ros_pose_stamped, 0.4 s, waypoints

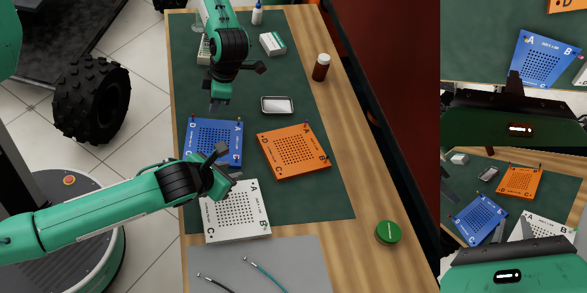R 636 282 941, 9 78 -61, 99 -12 -1, 30. L 476 417 933, -12 -9 -99, 63 -77 -1, 0. Camera 926 -186 1756, -35 50 -80, 79 62 4
right_pose: {position: {x: 0.6357, y: 0.2816, z: 0.9415}, orientation: {x: -0.674, y: -0.593, z: -0.327, w: 0.294}}
right_gripper: {position: 0.0300}
left_pose: {position: {x: 0.4761, y: 0.4173, z: 0.9327}, orientation: {x: 0.939, y: 0.336, z: -0.069, w: 0.021}}
left_gripper: {position: 0.0000}

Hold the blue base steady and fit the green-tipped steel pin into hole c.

right_pose: {position: {x: 0.7677, y: 0.2376, z: 0.9325}, orientation: {x: -0.731, y: -0.516, z: -0.362, w: 0.261}}
left_pose: {position: {x: 0.4762, y: 0.4180, z: 0.9286}, orientation: {x: 0.939, y: 0.335, z: -0.067, w: 0.023}}
